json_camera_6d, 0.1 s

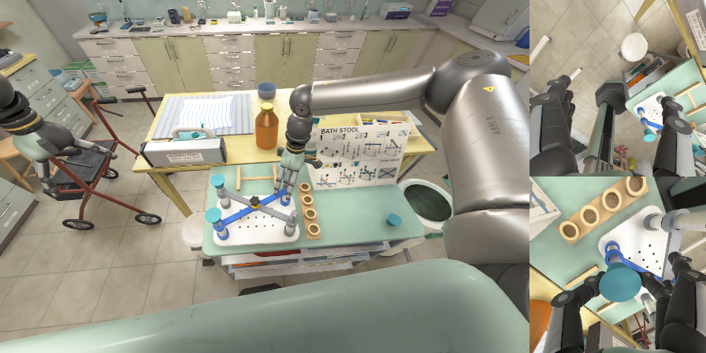R 93 10 697, -3 68 73, -41 66 -63, 27, tips 0 -22 142, 23 78 145, 0 23 145, -23 77 145. L -498 -17 504, 0 60 80, 64 -61 46, 126, tips 0 76 145, 23 -74 147, 0 -74 147, -23 -74 147. Base. Camera 760, 0 -60 -80
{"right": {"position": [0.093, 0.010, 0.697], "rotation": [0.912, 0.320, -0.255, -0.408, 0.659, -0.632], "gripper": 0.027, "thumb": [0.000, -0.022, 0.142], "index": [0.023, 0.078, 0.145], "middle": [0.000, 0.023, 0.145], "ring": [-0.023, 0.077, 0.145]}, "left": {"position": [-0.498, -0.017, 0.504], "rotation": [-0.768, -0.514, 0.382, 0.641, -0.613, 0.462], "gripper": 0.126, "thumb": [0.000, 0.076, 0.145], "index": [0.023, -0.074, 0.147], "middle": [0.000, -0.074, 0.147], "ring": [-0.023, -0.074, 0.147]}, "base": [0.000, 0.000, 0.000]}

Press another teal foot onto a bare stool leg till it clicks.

{"right": {"position": [0.094, 0.015, 0.700], "rotation": [0.912, 0.316, -0.260, -0.408, 0.654, -0.637], "gripper": 0.012, "thumb": [0.000, 0.003, 0.131], "index": [0.023, 0.078, 0.145], "middle": [0.000, -0.020, 0.122], "ring": [-0.023, 0.077, 0.145]}, "left": {"position": [-0.498, -0.018, 0.505], "rotation": [-0.768, -0.514, 0.383, 0.641, -0.613, 0.463], "gripper": 0.126, "thumb": [0.000, 0.076, 0.145], "index": [0.023, -0.074, 0.147], "middle": [0.000, -0.074, 0.147], "ring": [-0.023, -0.074, 0.147]}, "base": [0.000, 0.000, 0.000]}
